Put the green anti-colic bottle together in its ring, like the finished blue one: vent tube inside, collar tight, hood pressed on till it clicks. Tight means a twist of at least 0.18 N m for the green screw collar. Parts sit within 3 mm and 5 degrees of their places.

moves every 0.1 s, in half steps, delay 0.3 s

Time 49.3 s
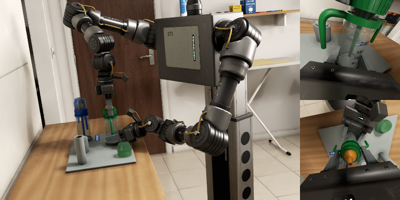C512 R448588594500600500532500405067e417484633 L445614595409526533534500594057e540595516

R502500501500390500500
R502500501500390500500
R500500500498388499500e501496503
R498500499500390500500
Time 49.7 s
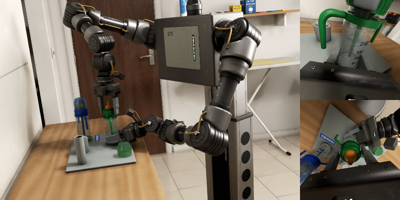C512 R448588594500600500589500454067e417483633 L445614595409526533534500594057e540595516

R500498500500390500500
R503498499501388498500
R500500500501388498500
R500500500500388500500e500498500
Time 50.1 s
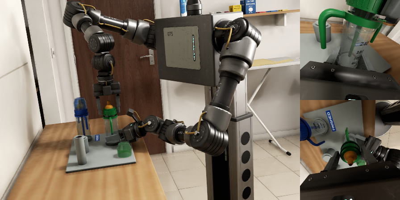C512 R447588594500600500596500528067e417482633 L445614595409526533534500594057e540595516

R500500500500390500500
R500498500500390500500
R500498500500400500500e500498500
R500500500500416500500
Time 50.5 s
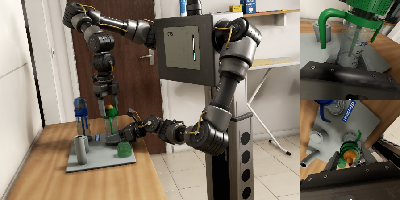C512 R448588594500600500549500587067e417483633 L445614595409526533534500594057e540595516

R500500500500442500500
R500500500500472500500
hold
hold
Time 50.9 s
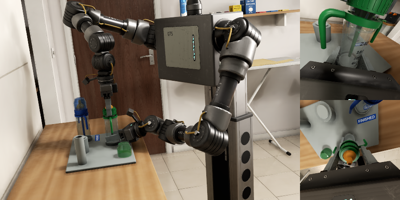C512 R448588594500600500482500598067e417483633 L445614595409526533534500594057e540595516

R500500500500500500494
hold
R500500500500500500494
hold
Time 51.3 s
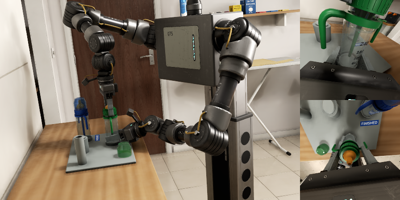C512 R448588594500600500470500595067e417483633 L445614595409526533534500594057e540595516

R502500501500502500494
hold
R502500501500500500494
hold
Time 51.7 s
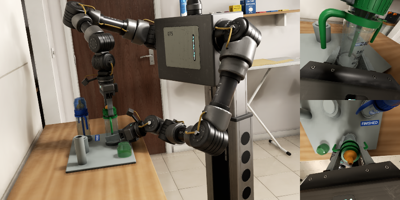C512 R448588594500600500470500595056e417483633 L445614595409526533534500594057e540595516

R499500502501514498500
R499500502501540498500
R500502500500570500500e501498498
R502502501500594500500
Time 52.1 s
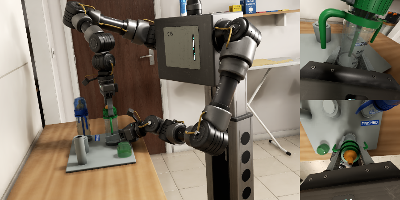C512 R448588594500600500471500596055e417483633 L445614595409526533534500594057e540595516

R502502501500610500500
R500502500500616500500e501500498
R500502500500618500500
R500502500500618500500
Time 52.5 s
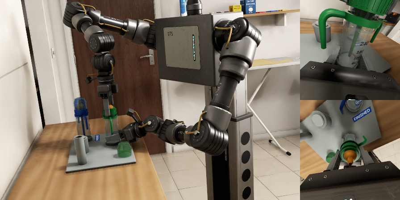C512 R448588594500600500522500598055e417483633 L445614595409526533534500594057e540595516

R500502500500618500500e501500498
R499502502500616500500
R499502502502616501500
R500502500502618501500e501500496
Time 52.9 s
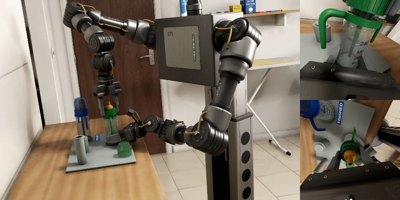C512 R448588594500600500586500551055e417483634 L445614595409526533534500594057e540595516

R499502502502616501500
R499502502502618501500
R499502502502618501500e502498497
R499502502502616501500
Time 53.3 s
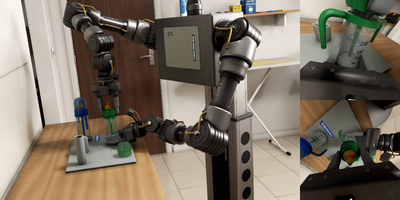C512 R448588594501600500596499473055e417483634 L445614595409526533534500594057e540595516

R499502502502616501500
R499502502502618501500e502500494
R499502502502618501500
R499504502502616501500
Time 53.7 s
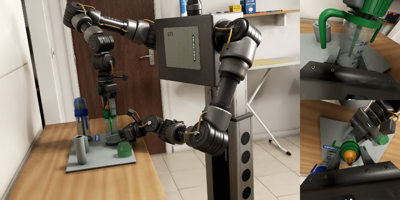C512 R448588594501600499547499412055e417483634 L445614595409526533534500594057e540595516

R499504502503616499500e502500494
R499504502503616499500
R499504502503616499500
R499504502503618499500
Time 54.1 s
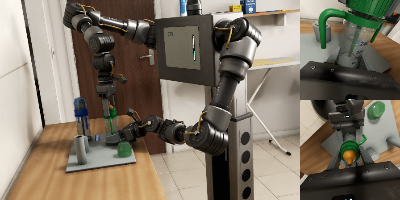C512 R448588594500600499468499405055e417484634 L445614595409526533534500594057e540595516

R499504502503618499500e501500496
R499504504503618499500
R501504503503608499500
R501504503501588498500e501500498
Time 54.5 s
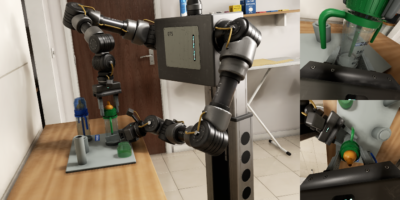C512 R448588593500600500409500458055e417484633 L445614595409526533534500594057e540595516

R501504503501560498500
R501502503501530498500
hold
hold
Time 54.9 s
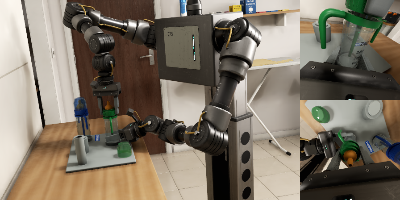C512 R448588594500600500403500525055e417484633 L445614595409526533534500594057e540595516

hold
R501502503500498500512
hold
hold
R500502500501500498500
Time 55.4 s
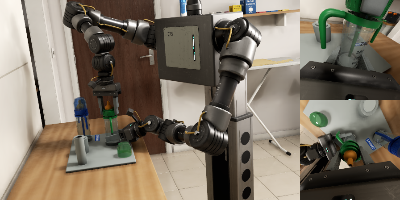C512 R448589594500600500405500532055e417483633 L445614595409526533534500594057e540595516

R501500498501486498500
R501500498500462500500
R501500498500432500500
R500500500500408500500
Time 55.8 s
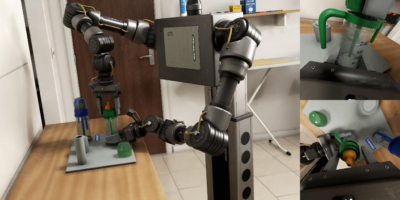C512 R448589594500600500405500532067e417484633 L445614595409526533534500594057e540595516

R500500500500394500500e501498498
R500500500500390500500
R500498500500388500500
R500498500500388500500e501500498
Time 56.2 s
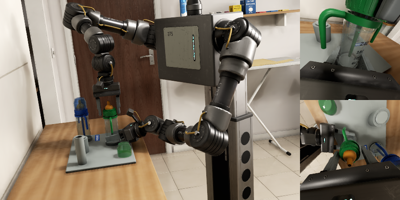C512 R448589594500600500400500491067e416484633 L445614595409526533534500594057e540595516

R500500500500388500500
R500500500500388500500e502496497
R502500501500388500500
R500500500499388502500
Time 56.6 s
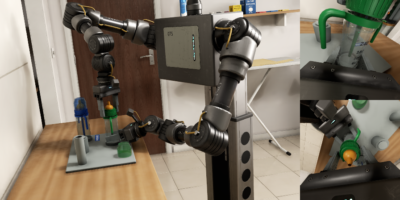C512 R448589594500600500442501418067e417484633 L445614595409526533534500594057e540595516

R500500500500388500500e500500500
R500500500500390500500
R500498500500390500500e502496501
R500498500498388499500
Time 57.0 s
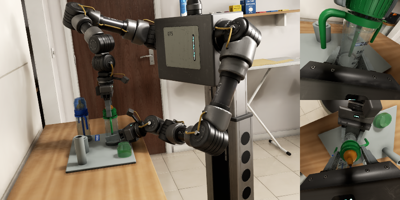C512 R448589594500600500507500400067e417484633 L445614595409526533534500594057e540595516

R500500500500396500500
R500500500500414500500e501498498
R500500500500442500500
R500500500500472500500
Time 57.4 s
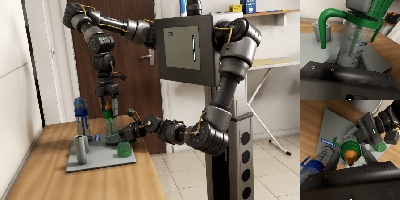C512 R448589594500600500575500433067e417484633 L445614595409526533534500594057e540595516

hold
hold
R500500500500500500494
hold
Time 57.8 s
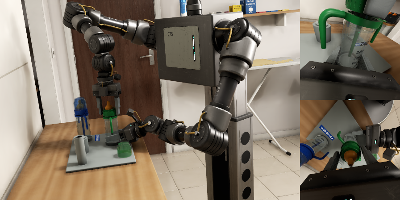C512 R448589594500600500596500471067e417484633 L445614595409526533534500594057e540595516

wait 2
R500498500500500500494
hold
R500500500500500500494
hold
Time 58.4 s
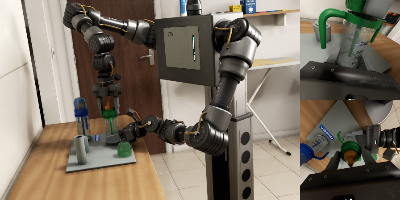C512 R448589594500600500596500472061e417484633 L445614595409526533534500594057e540595516

R500500500500500500494
hold
R500500500500516500500
R500500500500540500500
R500500500500570500500
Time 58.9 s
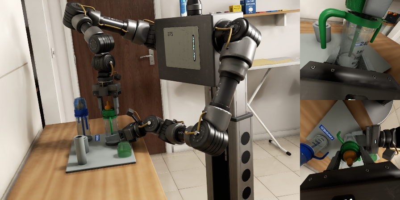C512 R448589594500600500596500472056e417484633 L445614595409526533534500594057e540595516

R500500500500596500500e501498498
R500502500500610500500
R500502500499616502500
R500502500499616502500e501500498
